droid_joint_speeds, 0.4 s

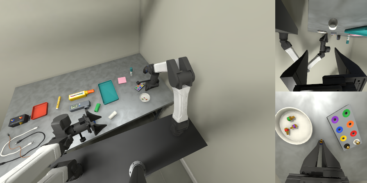R joints -2 33 100 47 86 92, 447 -260 19, 1 7 -100, 100 -8 0, 8. L joints 10 -25 167 -17 33 -19, 259 127 104, 28 -91 -31, 91 36 -20, 75. Camera 21 -24 695, 53 -19 -83, -34 -94 0

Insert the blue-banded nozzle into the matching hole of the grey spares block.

[0.00, 0.03, 0.03, -0.06, 0.00, 0.00, 0.70, 0.00, 0.00, 0.00, 0.00, 0.00, 0.00, 0.00]
